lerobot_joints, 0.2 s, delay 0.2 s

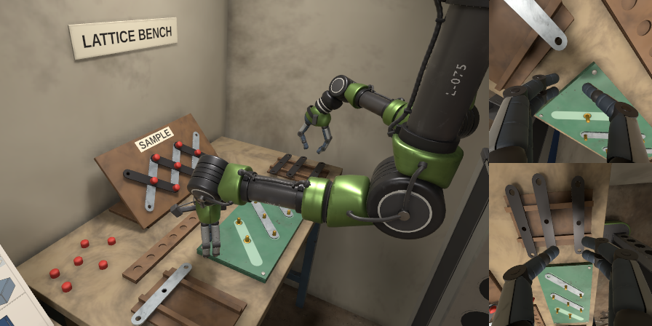R joints 34 -17 111 25 -62 139, 371 -370 119, -1 0 -100, -100 -2 1, 34, tips 0 -26 145, 12 25 146, -12 25 146. L joints 3 -5 90 34 -65 117, 455 188 53, -4 2 -100, 63 -77 -4, 35, tips 0 27 145, 12 -25 147, -12 -25 147. Torso joints 816. Base. Camera 119 702 613, 39 -79 -47, -88 -46 5
{"right_j1.pos": 34.2, "right_j2.pos": -17.4, "right_j3.pos": 111.3, "right_j4.pos": 24.7, "right_j5.pos": -62.4, "right_j6.pos": 139.2, "right_grip.pos": 27, "right_thumb_x.pos": 0.0, "right_thumb_y.pos": -26.1, "right_thumb_z.pos": 145.2, "right_index_x.pos": 11.5, "right_index_y.pos": 24.9, "right_index_z.pos": 146.5, "right_middle_x.pos": -11.5, "right_middle_y.pos": 24.9, "right_middle_z.pos": 146.5, "left_j1.pos": 3.1, "left_j2.pos": -5.5, "left_j3.pos": 90.0, "left_j4.pos": 33.9, "left_j5.pos": -65.0, "left_j6.pos": 117.2, "left_grip.pos": 27, "left_thumb_x.pos": 0.0, "left_thumb_y.pos": 26.6, "left_thumb_z.pos": 145.2, "left_index_x.pos": 11.5, "left_index_y.pos": -25.2, "left_index_z.pos": 146.9, "left_middle_x.pos": -11.5, "left_middle_y.pos": -25.2, "left_middle_z.pos": 147.0, "t1.pos": 816.2, "forward.pos": 0.0, "left.pos": 0.0, "turn_left.pos": 0.0}

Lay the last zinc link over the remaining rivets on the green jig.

{"right_j1.pos": 34.2, "right_j2.pos": -17.4, "right_j3.pos": 111.4, "right_j4.pos": 24.6, "right_j5.pos": -62.4, "right_j6.pos": 139.2, "right_grip.pos": 27, "right_thumb_x.pos": 0.0, "right_thumb_y.pos": -26.3, "right_thumb_z.pos": 145.2, "right_index_x.pos": 11.5, "right_index_y.pos": 24.7, "right_index_z.pos": 146.1, "right_middle_x.pos": -11.5, "right_middle_y.pos": 24.7, "right_middle_z.pos": 146.1, "left_j1.pos": 13.5, "left_j2.pos": -4.4, "left_j3.pos": 89.1, "left_j4.pos": 21.7, "left_j5.pos": -52.2, "left_j6.pos": 144.1, "left_grip.pos": 27, "left_thumb_x.pos": 0.0, "left_thumb_y.pos": 26.6, "left_thumb_z.pos": 145.1, "left_index_x.pos": 11.5, "left_index_y.pos": -25.9, "left_index_z.pos": 146.8, "left_middle_x.pos": -11.5, "left_middle_y.pos": -25.9, "left_middle_z.pos": 147.0, "t1.pos": 816.2, "forward.pos": 0.0, "left.pos": -0.1, "turn_left.pos": 0.0}
